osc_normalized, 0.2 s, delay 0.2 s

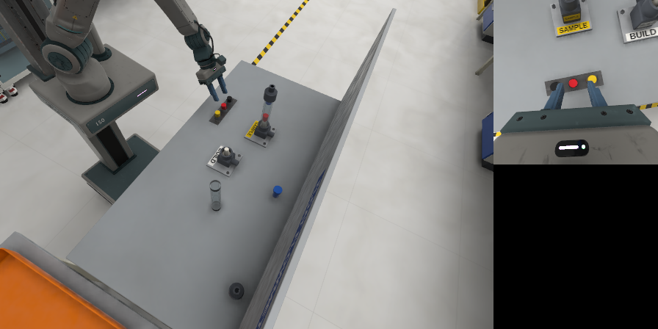R 430 311 942, 45 0 -89, 2 -100 1, 46. Camera 912 -282 1664, -24 46 -85, 81 58 9

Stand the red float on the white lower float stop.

[-0.001, 0.002, -0.003, 0.000, 0.000, 0.000, 0.17]
